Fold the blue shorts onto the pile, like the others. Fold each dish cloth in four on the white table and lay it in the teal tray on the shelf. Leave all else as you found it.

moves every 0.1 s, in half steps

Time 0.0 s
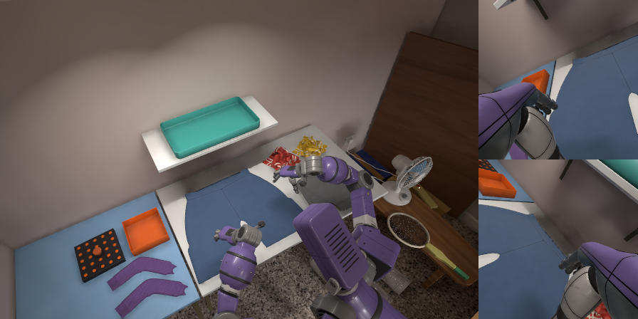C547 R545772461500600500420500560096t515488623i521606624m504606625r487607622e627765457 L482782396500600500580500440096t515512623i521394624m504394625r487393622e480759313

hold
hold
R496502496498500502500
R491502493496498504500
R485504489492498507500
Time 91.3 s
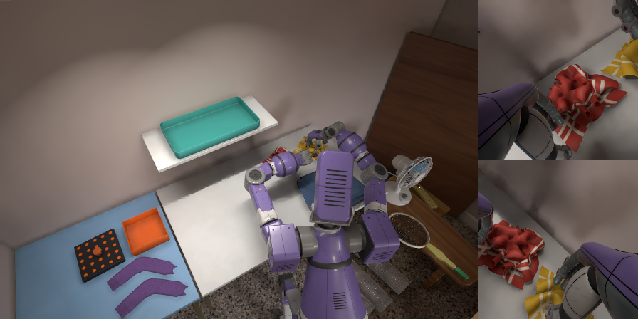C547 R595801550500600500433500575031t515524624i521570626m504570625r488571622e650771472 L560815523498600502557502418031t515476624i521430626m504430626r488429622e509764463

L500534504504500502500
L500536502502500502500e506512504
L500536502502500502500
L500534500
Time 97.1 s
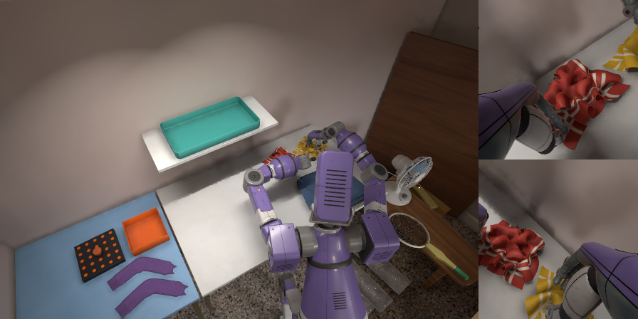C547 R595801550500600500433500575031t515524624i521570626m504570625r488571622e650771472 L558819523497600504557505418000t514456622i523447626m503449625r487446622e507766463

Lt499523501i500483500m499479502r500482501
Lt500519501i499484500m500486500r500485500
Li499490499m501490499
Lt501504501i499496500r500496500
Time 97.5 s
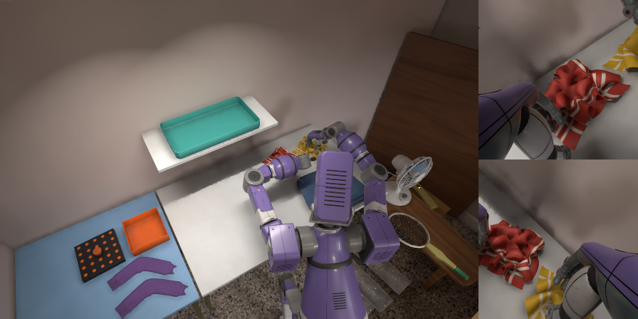C547 R595801550500600500433500575031t515524624i521570626m504570625r488571622e650771472 L558819523497600504557505418033t514478624i523429626m503430625r487430622e507766463

hold
Lt501499500m501500500r500499500
Li499501499
Lt500499500
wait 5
L495502510498496498500
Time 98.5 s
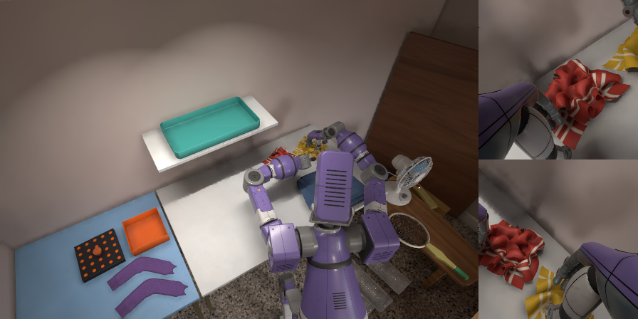C547 R595801550500600500433500575031t515524624i521570626m504570625r488571622e650771472 L558819523497600504557505418032t515477624i521430625m504429625r487429622e507766463

L489506519498494498500
L489510521496492498500
L493512517496492496500
L497514508498494498500
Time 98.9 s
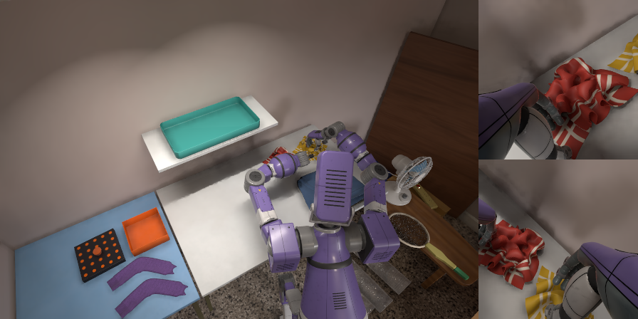C547 R596801550500600500433500575031t515524624i521570626m504570625r488571622e650771472 L556821526499600501562502421032t515477624i521430625m504430625r487429622e509768464

L498518502
L500522500500498500500e502502500
L500522502e502504500
L500514502
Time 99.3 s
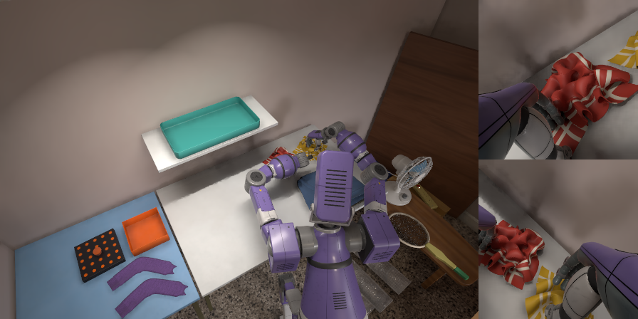C547 R595801550500600500433500575031t515524624i521570626m504570625r488571622e650770472 L556825527499600501563501422032t515477624i521430625m504430625r487429622e510769464

hold
Lt501500500
Li499500500
Lt501498500i499503500m500503500r500503500
Lt501496500i500505500m500505500r500505500
Lr500505500
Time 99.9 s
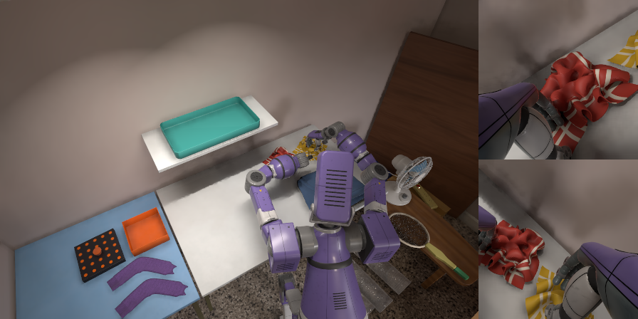C547 R596801550500600500433500575031t515524624i521570626m504570625r488571622e650771472 L556825527499600501563501422031t514477624i521431625m504431625r487430622e510769464

Lt501496500i500505500m500505500r500505500
Lt500496500i500505500m500505500r500505500
Li500505500m500505500r500505500
R500500502 Lt500496500i500506500m500505500r500506500
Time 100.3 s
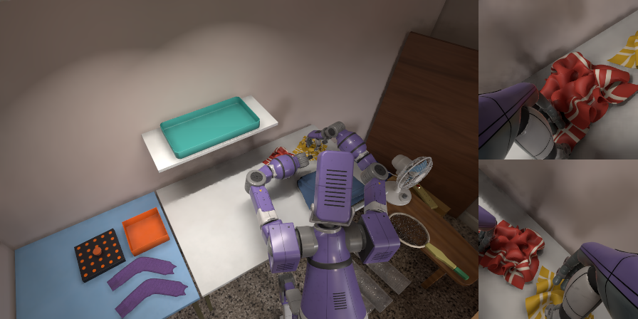C547 R596801550500600500433500575031t515524624i521570626m504570625r488571622e650771472 L556825527499600501563501422022t515473624i521437626m504437625r487437622e510769464

L500506498t500496500i500506500m500505500r500506500
Lt501495500i500506500m500505500r500506500
Lt501495500i500506500m500505500r500506500
Lt500495500i500506500m500505500r500506500
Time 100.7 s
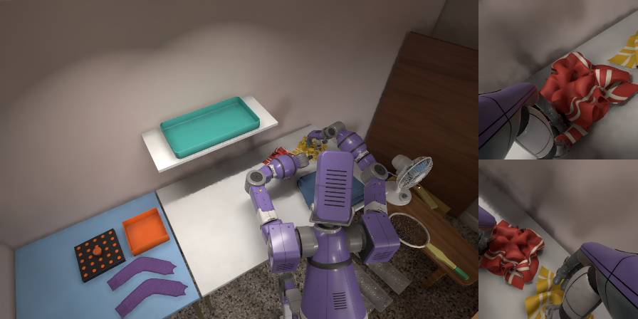C547 R596801550500600500433500575031t515524624i521570626m504570625r488571622e650770472 L556825527499600501563502422011t515469624i521443626m504443625r487444622e510769464

Lt500495500i500506499m500505500r500506500
Lt500495500i500507499m500505500r500506500
Lt500495500i500506499m500505500
Lt500494500m500505500
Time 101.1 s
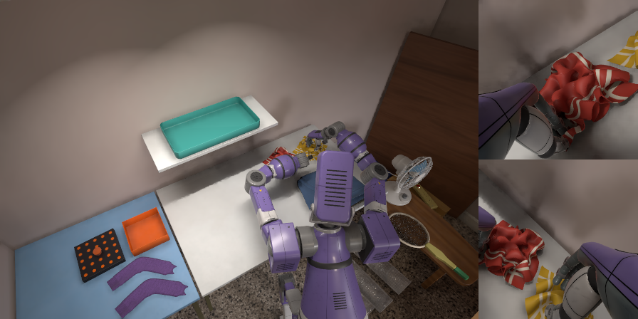C547 R596800550500600500433500575031t515524624i521570626m504570625r488571622e650770472 L556825527499600501563502422001t515465625i521449626m504449626r487452622e510769464

Lt500496499i500502499m500503499
Lt501482494i499510496m501505497
Lt503467486i497518492m501510495
Lt505457478i496523488m502513493
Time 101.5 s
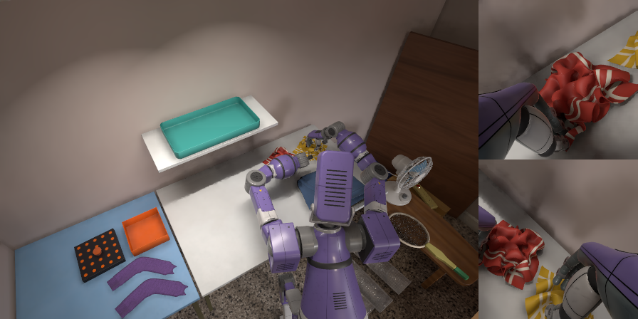C547 R596801550500600500433500575031t515524624i521570626m504570625r488571622e650770472 L556825527499600501563501422000t515465625i522452625m504450625r487453622e510769464

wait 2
Lt505458477i496524487
hold
Lt505458477m503512494
hold
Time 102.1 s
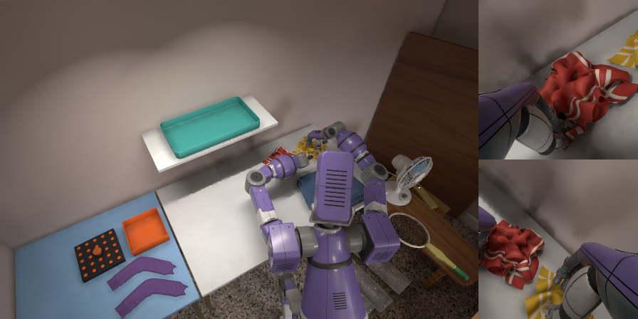C547 R596800550500600500433500575031t515524624i521570626m504570625r488571622e650770472 L556825527499600501563501422000t515463625i521450625m502452625r487453622e510769464

hold
hold
Lm501512493
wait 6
L498494500500504500500
L498482500498508500500
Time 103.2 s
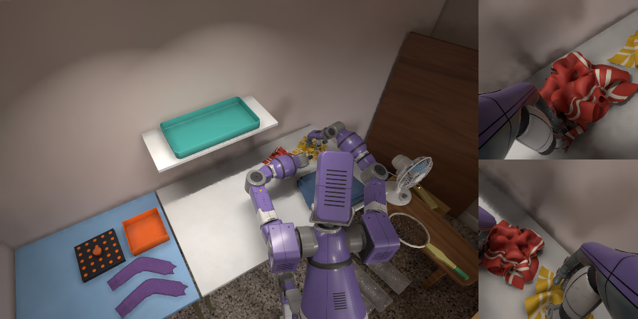C547 R596801550500600500433500575031t515524624i521570626m504570625r488571622e650770472 L556825526499600501562501422000t515463625i521451625m504453625r487453622e509769464

L498474498498510498500
L498474496500512498500
L496478496500520500500
L494482496500528500500
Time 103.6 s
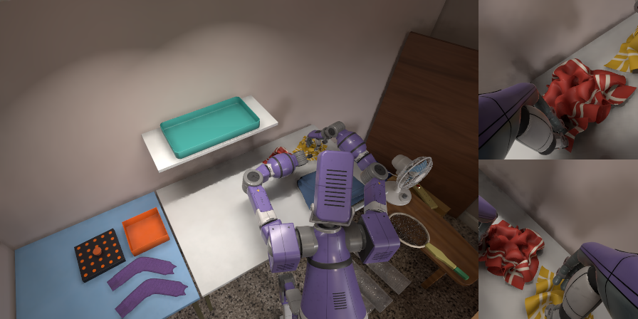C547 R596801550500600500433500575031t515524624i521570626m504570625r488571622e650770472 L555820526500600500554500416000t515462625i521450625m504453625r487453622e506767463

L494484494500532500500
L491486493500532500500
L489486493498534500500e459490481
L487488493498534500500e461490481
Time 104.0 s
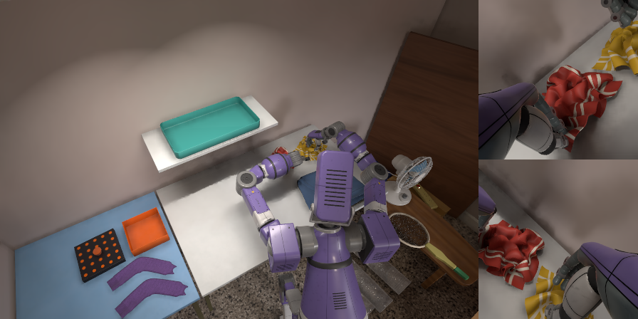C547 R596801550500600500433500575031t515524624i521570626m504570625r488571622e650771472 L554816525500600500533500405000t515462625i521450625m504453625r487453622e498765459

L487492491500534500500e463494481
L489494491500532498500
L491498493500520498500
L496500498
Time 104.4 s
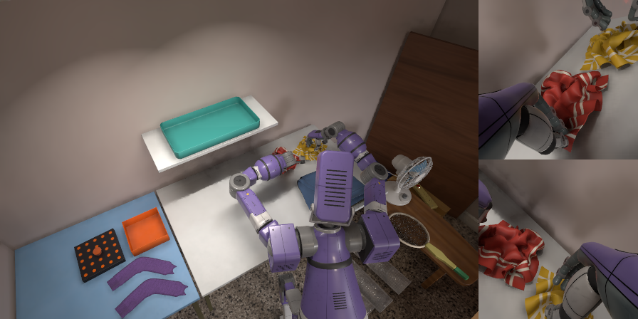C547 R595800550500600500433500575031t515524624i521570626m504570625r488571622e650770472 L551815523500600500512500401000t515462625i521450625m504453625r487453622e491765456

hold
hold
hold
hold
L487502487
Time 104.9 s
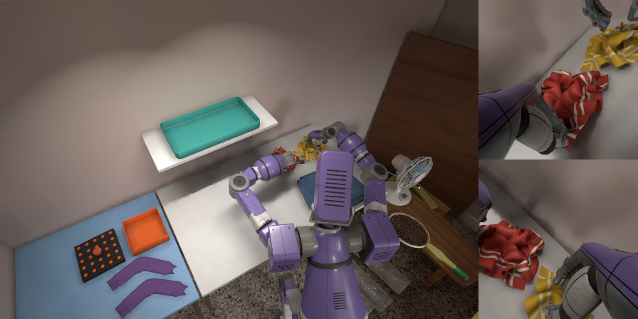C547 R596801550500600500433500575031t515524624i521570626m504570625r488571622e650771472 L551815523500600500512500401000t515462625i521450625m504453625r487453622e491765456

L472502476
L462502469
L464504469
L466504470
